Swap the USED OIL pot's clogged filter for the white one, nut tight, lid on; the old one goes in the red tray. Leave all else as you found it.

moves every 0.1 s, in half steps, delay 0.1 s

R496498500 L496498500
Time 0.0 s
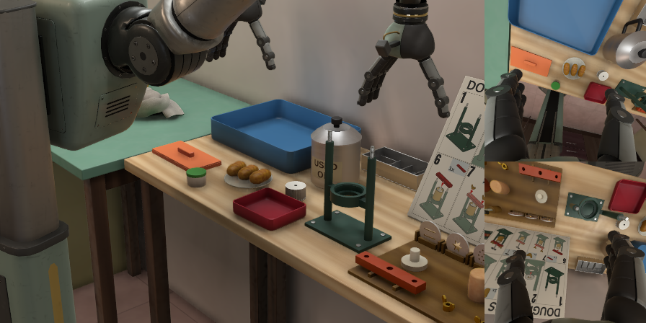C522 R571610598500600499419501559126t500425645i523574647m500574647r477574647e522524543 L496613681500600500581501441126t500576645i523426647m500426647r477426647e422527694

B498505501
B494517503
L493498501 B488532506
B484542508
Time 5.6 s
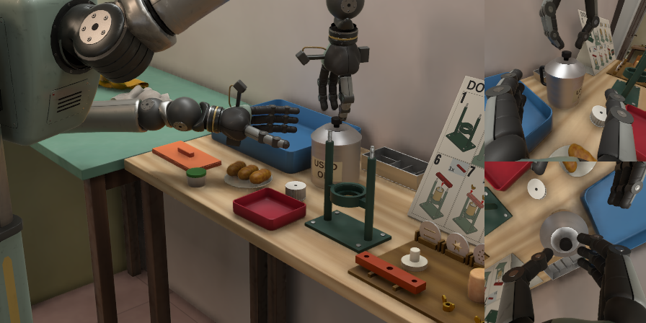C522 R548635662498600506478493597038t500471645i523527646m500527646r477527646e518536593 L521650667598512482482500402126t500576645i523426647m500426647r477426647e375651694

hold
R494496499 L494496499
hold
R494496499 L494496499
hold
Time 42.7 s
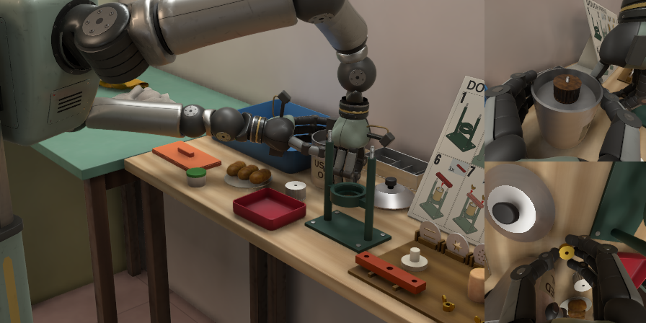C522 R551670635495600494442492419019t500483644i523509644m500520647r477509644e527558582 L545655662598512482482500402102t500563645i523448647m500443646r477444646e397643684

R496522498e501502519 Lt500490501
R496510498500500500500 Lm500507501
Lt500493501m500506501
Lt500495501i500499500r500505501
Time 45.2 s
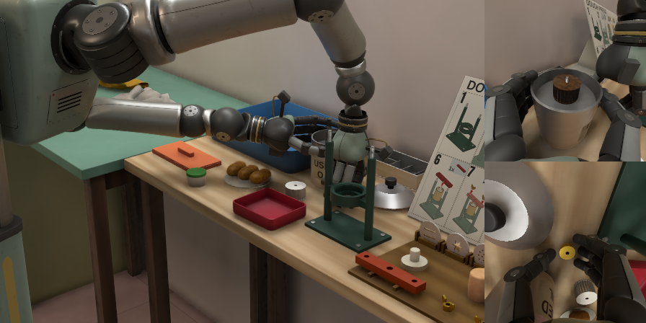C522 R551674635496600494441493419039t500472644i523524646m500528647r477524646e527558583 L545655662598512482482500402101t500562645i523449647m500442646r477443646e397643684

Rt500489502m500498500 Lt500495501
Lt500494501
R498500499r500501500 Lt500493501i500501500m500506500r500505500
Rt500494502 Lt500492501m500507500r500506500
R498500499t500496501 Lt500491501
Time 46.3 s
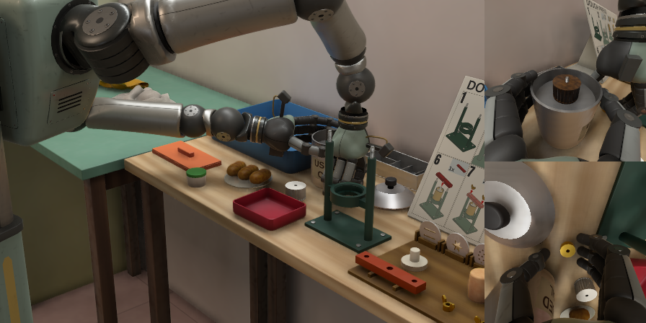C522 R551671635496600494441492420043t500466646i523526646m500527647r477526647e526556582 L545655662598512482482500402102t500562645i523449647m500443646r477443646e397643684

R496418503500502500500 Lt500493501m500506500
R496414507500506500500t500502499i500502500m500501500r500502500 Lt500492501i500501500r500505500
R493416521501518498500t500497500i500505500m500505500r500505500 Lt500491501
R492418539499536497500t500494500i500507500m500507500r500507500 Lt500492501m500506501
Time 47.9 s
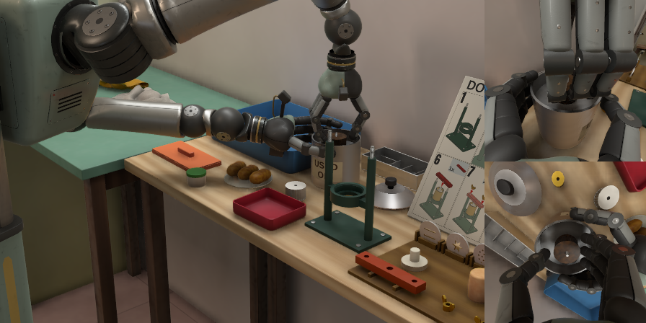C522 R547650663499600500400499495044t500469645i523529646m500530647r477529647e523548598 L545655662598512482482500402101t500561645i523450647m500442646r477443646e397643684

Rt500501500i500501501m500499500r500500499 Lt500496501i500498500
Rt500507497i500500499m500493498r500499499 Lt500497501
Rt500515494i500496498m500485497r500495498 Lt500496501
Rt500520492i500491497m500484496r500491497 Lt500493501i500501500m500506501
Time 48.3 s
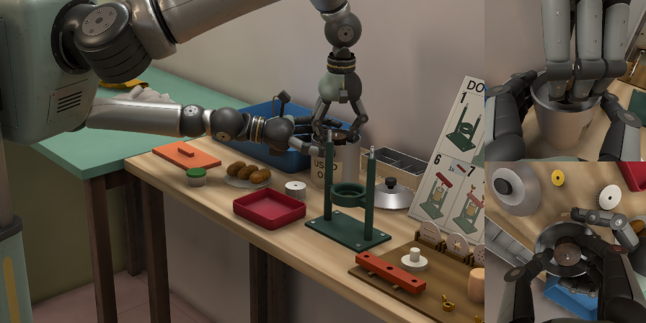C522 R548651663499600500400499495040t500473645i523525646m500531647r477524646e523549598 L545655662598512482482500402102t500562645i523448647m500442646r477443646e397643684

Rm500483496 Lt500490501i500502500m500507501r500506500
R496490498t500521493i500493499m500480496r500491498
R496480498t500518495i500497500m500481496r500493499 Li500502500m500508501
R496466500t500515495i500500501m500483496 Lm500507501
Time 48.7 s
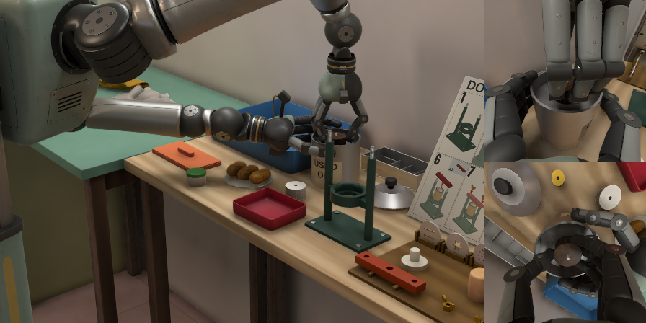C522 R548650662499600500400499495038t500475644i523518644m500531647r477522646e523548597 L545654662598512482482500402101t500561645i523449647m500443646r477444646e397643684

R496454500t500517494i500499499m500481495r500492497 Lt500493501i500499500m500506501
R497452501t500519493i500497499m500480495r500491497 Lt500494501r500505501
R497458501t500520492m500479494r500490496 Lt500496501m500505501r500504501
R497456501t500522492i500496499m500478494r500489497 Lt500498500m500502500r500502500
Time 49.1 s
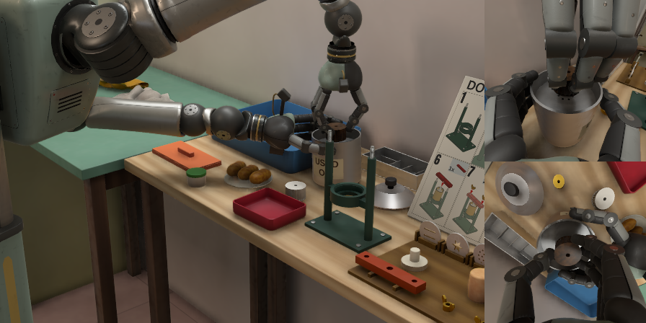C522 R548642662499600500400499495038t500475644i523517645m500531647r477522646e522544596 L545653662598511482482500402102t500562645i523449647m500442646r477444646e397642684

R496458495500502500500 Lt500499500i500501500m500501500r500499500
R487472477500508500500 L495504502t500501500i500501500m500499500
R474494447498514499500 L496494500i500499500r500498500
R466514424500520500500e507510429 L488492500t500501500m500499500
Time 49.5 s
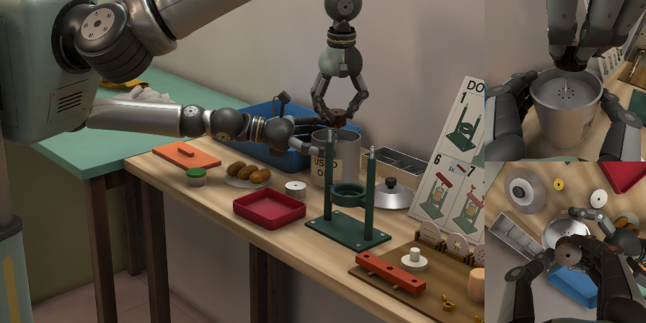C522 R546637659499600500400499499038t500476644i523517645m500531647r477521646e521542590 L545655663598512482482500402104t500563645i523449647m500441646r477443646e397643684

R459526412500526500500t500515496i500499500m500481496r500492498e506518414 L477490501t500501500i500498500m500498500r500498500
R449530410499528502500i500501500e505532412 L453486506t500504500i500494500m500495500r500495500
R442526418499528502500e499528418 L430480512t500506500i500487500m500493500r500492500
R432526429500528500500r500493498e493520430 L411476517t500508500i500485500m500491500r500490500
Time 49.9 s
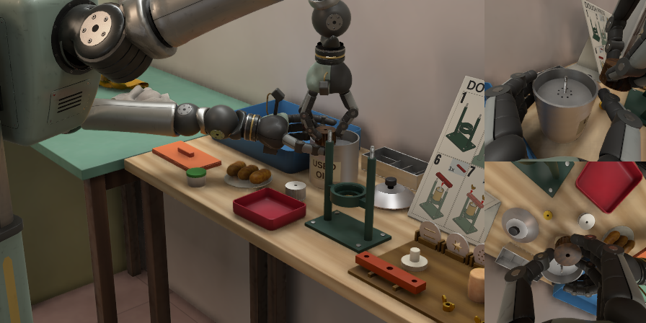C522 R538643641499600500402499518038t500475645i523517645m500530647r477521646e522547569 L538653663598512482482500402110t500565644i523445647m500438646r477439646e388647689

R421526436500526500500t500518494i500498499m500481495r500492497e489514437 L400472521t500509500i500488500m500493501r500490500
R415528442499526502500t500515495i500499500m500482496r500493498e490520447 L397476526i500489499m500493500r500493500
R411526449499526502500m500482495e491514458 L399482534r500495500
R423536458497524501500e498518474 L406490538m500497500
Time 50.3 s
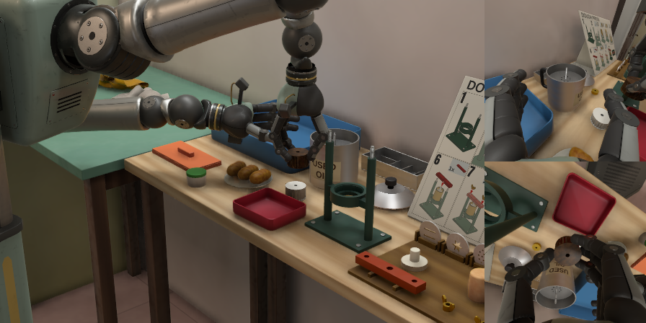C522 R521649627499600501407499537038t500475645i523517645m500530648r477521646e519551557 L517648669598512483483500402126t500575644i523429647m500428646r477427646e368652697

R439550469499518502500e505528487 L413492539
R463552480499510502500 L431494531
R485538490 L454496521
R496522495500502500500 L476496510
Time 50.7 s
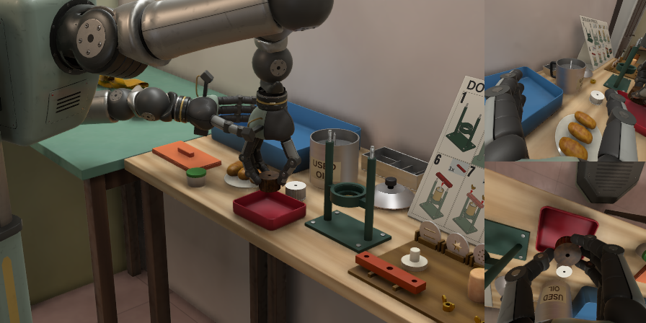C522 R510659621499600500412499547038t500475645i523517645m500530647r477521646e521556555 L500647676598512483483500402126t500576644i523426646m500425646r477425646e353651702

L490498501
hold
hold
hold
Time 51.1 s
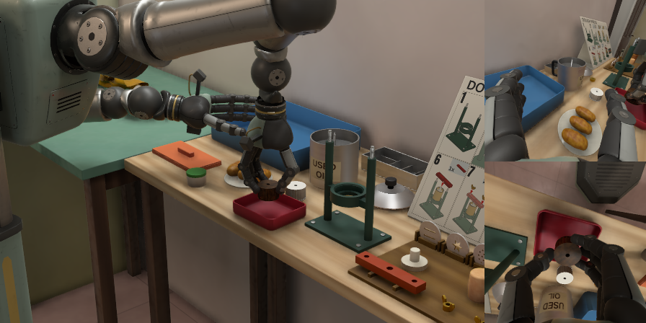C522 R510661621499600500412499548038t500475645i523517645m500530647r477521646e521557555 L498647677598512482482500402126t500576644i523426646m500426647r477425646e352651702

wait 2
R499498502 L498500499
hold
L497498501
L497498501
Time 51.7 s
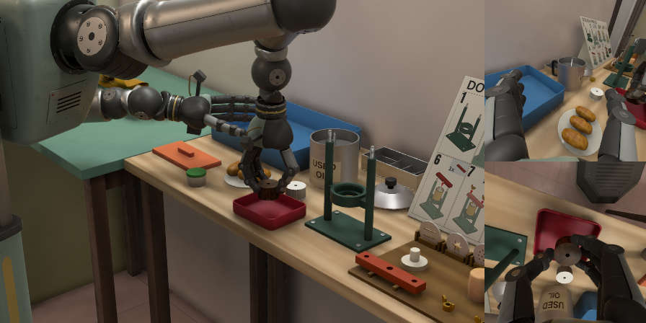C522 R511661621499600500412499548038t500475645i523517645m500530647r477521646e521557556 L498647677598512482482500402126t500576644i523426646m500426647r477425646e352651702

hold
hold
R496506498
R497514496
R497522496
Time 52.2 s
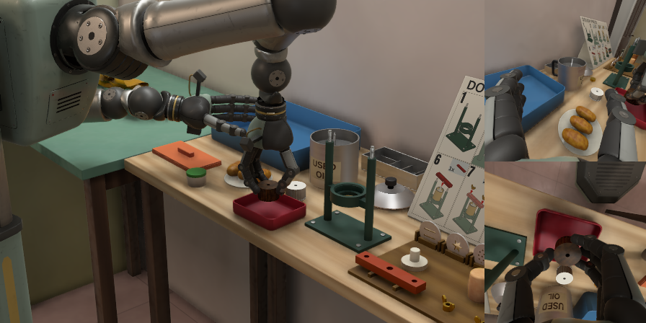C522 R511663621499600500412499548038t500475645i523517645m500530647r477521646e521557556 L498647677598512482482500402126t500576644i523426646m500426647r477425646e352651702

R498526499
R498526499
R498524499
R498520499501500498500
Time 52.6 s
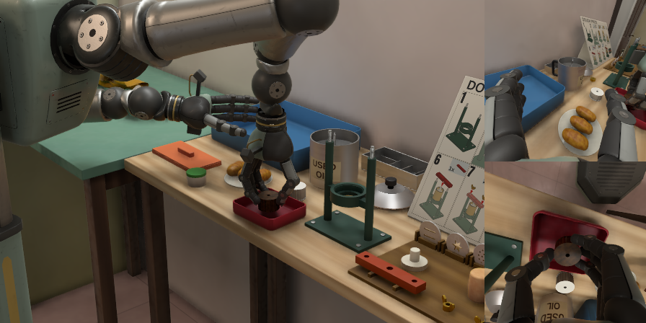C522 R511669621499600500412499548038t500475645i523517645m500530647r477521646e522558559 L499647677598512482482500402126t500576644i523426646m500426647r477425646e352651702

R496514498
R496506498
R496502498t500516495
Rt500519493i500498499m500480495r500491497
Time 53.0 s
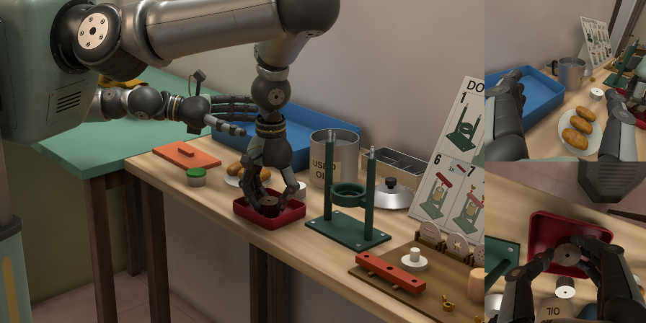C522 R511671621500600501412499548038t500475645i523517645m500530647r477521646e523559559 L498647677598512482482500402126t500576644i523426646m500426647r477425646e352651702

Rt500521493i500497499m500479495r500490497
Rt500516495m500485497r500493498
Rt500505499i500499500m500495499r500498499
R496500498t500499500i500501500m500501500r500501500
Ri500502500
Rt500499500m500501500r500501500
R496498498t500499500i500502500r500501500
R496494498t500497500i500505501m500503500r500504500
R496484498t500492500i500514502m500507500r500511501
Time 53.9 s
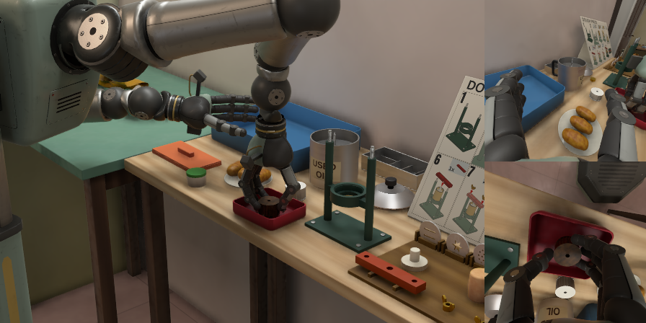C522 R511670621500600501412499548043t500472645i523519644m500533647r477523646e523559559 L499647677598512482482500402126t500576644i523426646m500426647r477425646e352651702

R497472501t500492500i500519502m500508499r500514500
R500456504500502500500i500513501m500504499r500509500
R506448510500506500500t500499500i500503501m500499500r500501500
R518454530500516500500t500497500i500502500m500501500r500501500
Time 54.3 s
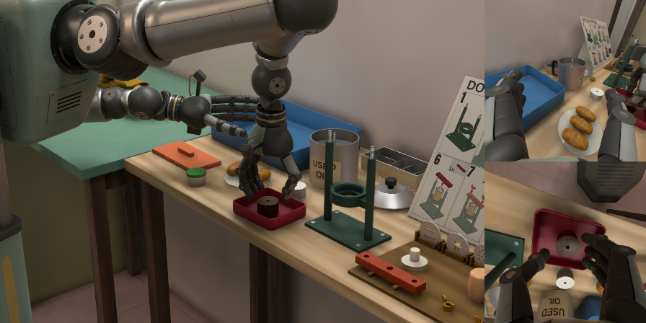C522 R511662622499600501413499549056t500465645i523534646m500539647r477535646e521556557 L498647677598512482482500402126t500576644i523426646m500426647r477425646e352651702

R531464551498526499500t500497500m500501500r500501500
R544476570498534499500m500501500r500502500
R549488577500538500500m500498500
R540512565502534501500
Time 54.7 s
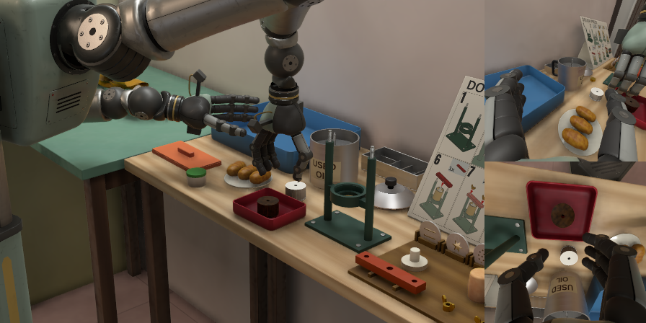C522 R520657636500600500427500569058t500463645i523535646m500539647r477535646e522547572 L498647678598512483482500402126t500576644i523426646m500426647r477425646e352651702

R528532545502526501500m500497500
R514536521
R503526506
R498512499501500498500
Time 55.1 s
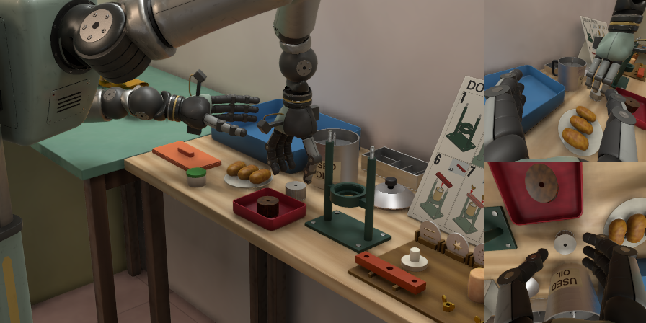C522 R524664643499600501435499576056t500463645i523536646m500536647r477535646e524549581 L499647677598512482482500402126t500576644i523426646m500426647r477425646e352651702

hold
hold
hold
R498506499
R499514497
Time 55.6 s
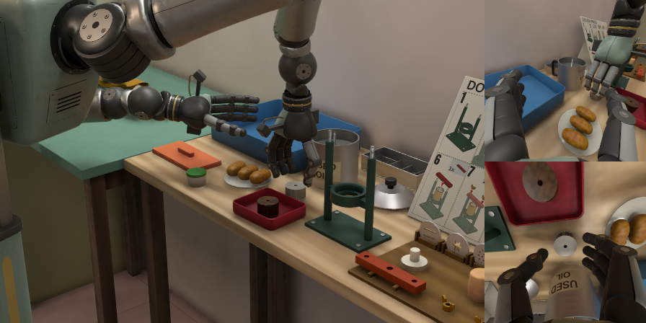C522 R524665643500600501436499576056t500463645i523536646m500536647r477535646e524549581 L498647677598512482482500402126t500576644i523426646m500426647r477425646e352651702

R499518497
R498522499t500502500i500499500m500498500r500499500
R496520498t500505500i500495500m500495500r500495500
R496514498t500509500i500492500m500491500r500492500
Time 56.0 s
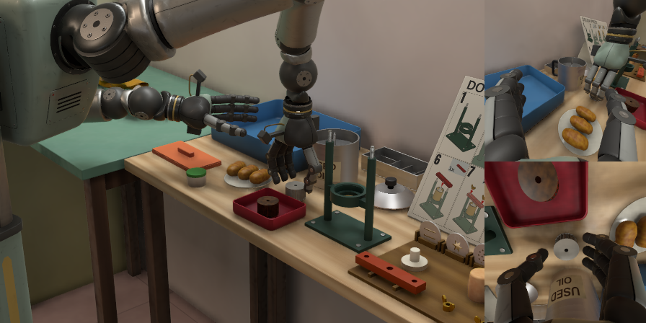C522 R525669642500600501435499576055t500463645i523535646m500536647r477535646e525551583 L498647677598512482482500402126t500576644i523426646m500426647r477425646e352651702

R498506499t500511500i500489500m500489500r500489500
Rt500512500i500488500m500488500r500488500
R498498499t500506500i500489500m500496500r500489500
Rt500504499i500501500m500497499r500501500
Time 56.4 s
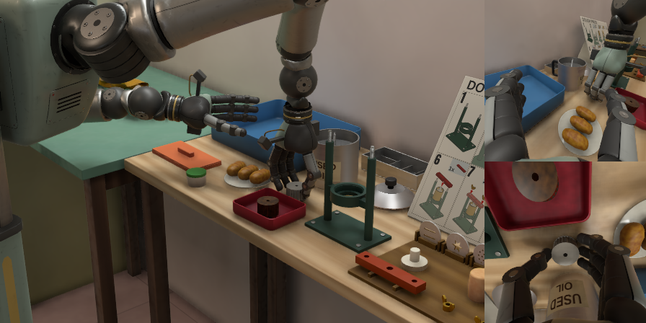C522 R525671642500600501435499576040t500471646i523523646m500528648r477523647e525552583 L498647677598512482482500402126t500576644i523426646m500426647r477425646e352651702

Rt500508497i500502499m500494498r500502499
Rt500512496i500501499m500491497r500501499
R498498499
Rt500512497i500496499m500486497r500496499
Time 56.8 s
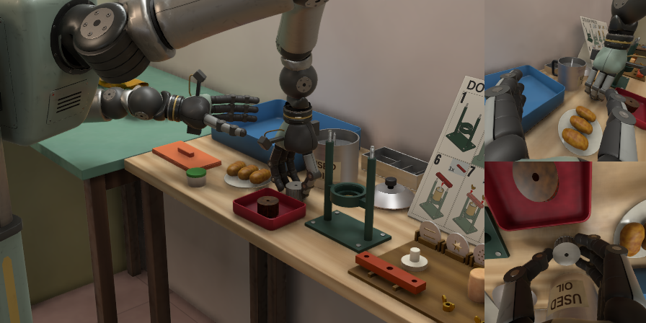C522 R525671642500600501435499576039t500474645i523523646m500530647r477523646e525552583 L498647677598512482482500402126t500576644i523426646m500426647r477425646e352651702

R498496499r500496499
R498488499m500484497r500496499
R496474498
R496452500
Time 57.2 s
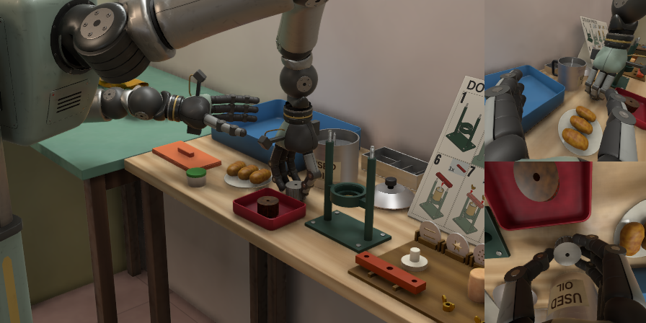C522 R525670642500600501435499576038t500474645i523520645m500530647r477522646e525551582 L499647677598512482482500402126t500576644i523426646m500426647r477425646e352651702

R497434501
R501424503
R505422507499500502500e488474484
R515422515
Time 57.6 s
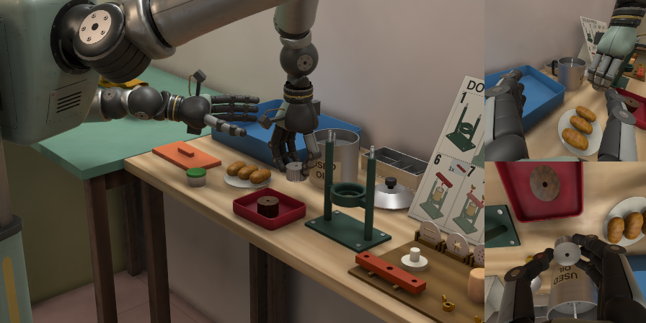C522 R525656642500600501436499577038t500474645i523519645m500530647r477522646e522545577 L498647677598512482482500402126t500576644i523426646m500426647r477425646e352651702

R526426523
R541434538498498499500
R554444548
R561454556500496500500
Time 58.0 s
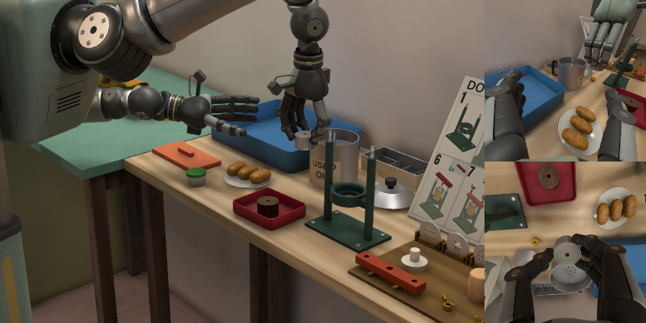C522 R533641649499600501435499576038t500474645i523519645m500530647r477522646e519538582 L498647677598512483482500402126t500576644i523426646m500426647r477425646e352651702

R564464558
R556490549
R542516536
R522524519
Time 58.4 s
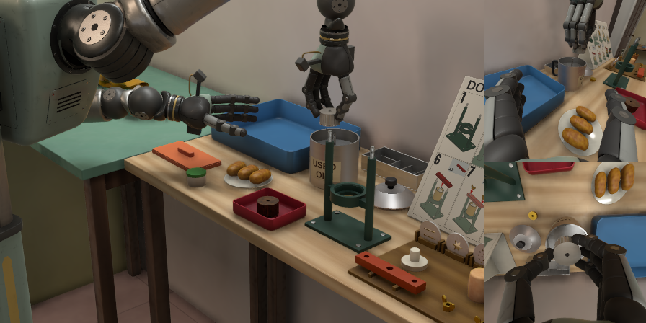C522 R545636660498600500434499575038t500474645i523519645m500530647r477522646e518537596 L498647678598512483482500402126t500576644i523426646m500426647r477425646e352651702

R506520506
R498512499501498498500
hold
hold
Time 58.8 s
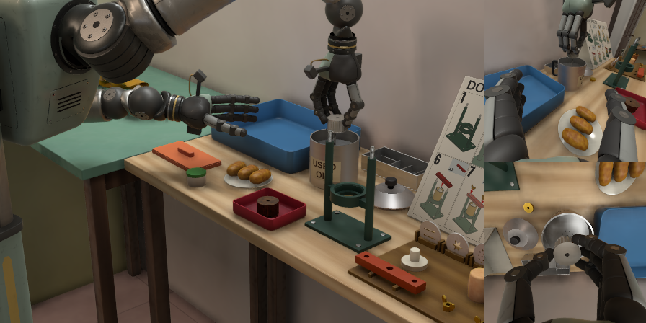C522 R548640662499600501433499575038t500474645i523519645m500530647r477522646e519539597 L498647677598512482482500402126t500576644i523426646m500426647r477425646e352651702

hold
R496498498
R494502499
R491506500
R491508500
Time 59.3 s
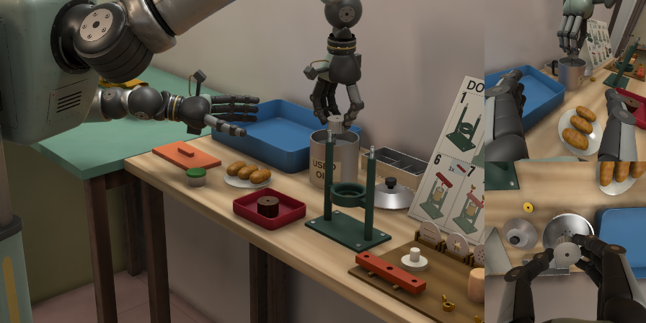C522 R547641662499600501433499575038t500474645i523519645m500530647r477522646e519539597 L498647677598512482482500402126t500576644i523426646m500426647r477425646e352651702

R493508501
R496508500
R498508499
R498508499
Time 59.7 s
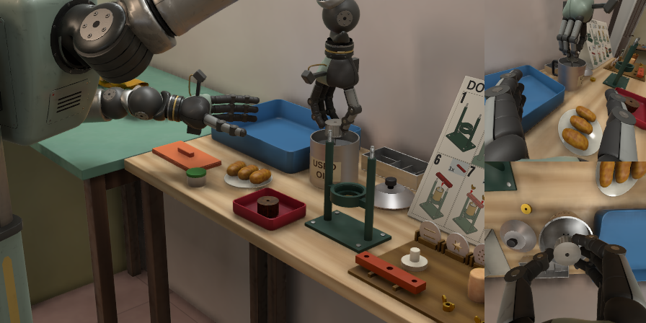C522 R547643662499600501433499575038t500474645i523519645m500530647r477522646e519540598 L498647677598512482482500402126t500576644i523426646m500426647r477425646e352651702

R498508499
R496508500
R496508500
R498506499
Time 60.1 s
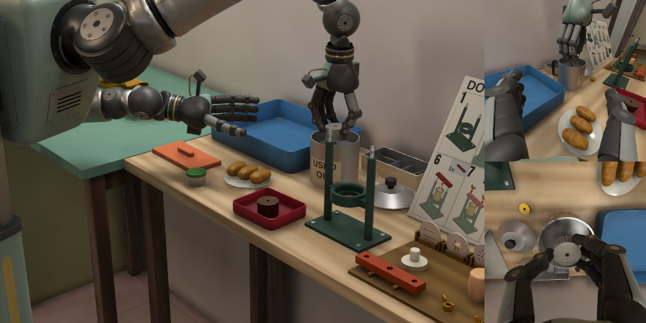C522 R547646662499600501433499575038t500474645i523519645m500530647r477522646e520541598 L498647677598512482482500402126t500576644i523426646m500426647r477425646e352651702

R498506499
R496508498
R496510498
R498508499
